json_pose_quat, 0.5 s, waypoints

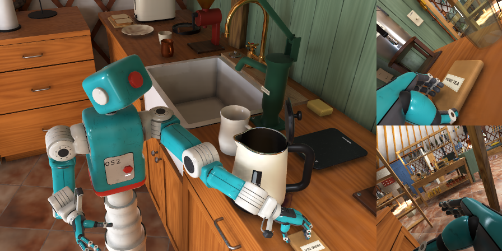R 351 -98 25, 52 83 -18, 84 -54 -4, 63, tips 10 -8 81, 14 69 82, 3 70 83, -8 70 80, -19 69 68. L 531 334 30, 23 23 -94, -32 -90 -30, 35, tips 10 -9 82, 14 -53 83, 3 -53 83, -8 -53 80, -19 -54 72. Camera 948 -125 721, -77 32 -55, 38 93 0
{"right": {"position": [0.351, -0.098, 0.025], "rotation": [0.321, -0.680, -0.357, -0.554], "gripper": 0.063, "thumb": [0.010, -0.008, 0.081], "index": [0.014, 0.069, 0.082], "middle": [0.003, 0.070, 0.083], "ring": [-0.008, 0.070, 0.080], "little": [-0.019, 0.069, 0.068]}, "left": {"position": [0.531, 0.334, 0.030], "rotation": [0.137, -0.970, 0.176, -0.094], "gripper": 0.035, "thumb": [0.010, -0.009, 0.082], "index": [0.014, -0.053, 0.083], "middle": [0.003, -0.053, 0.083], "ring": [-0.008, -0.053, 0.080], "little": [-0.019, -0.054, 0.072]}}

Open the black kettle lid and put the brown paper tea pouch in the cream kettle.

{"right": {"position": [0.351, -0.098, 0.024]}, "left": {"position": [0.529, 0.334, 0.016], "rotation": [0.127, -0.972, 0.177, -0.088], "gripper": 0.034, "little": [-0.019, -0.055, 0.072]}}
